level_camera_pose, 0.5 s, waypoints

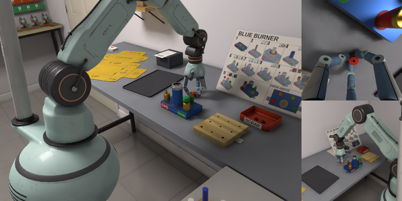R 155 529 1043, 0 100 -1, -62 0 78, 18, tips 0 -14 143, 18 7 145, -17 7 145. Base. Camera 1404, -4 46 88, 100 9 0
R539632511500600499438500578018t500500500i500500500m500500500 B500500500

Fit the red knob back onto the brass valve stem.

R539630511509599486439516577003t500503499i488498495m513496494
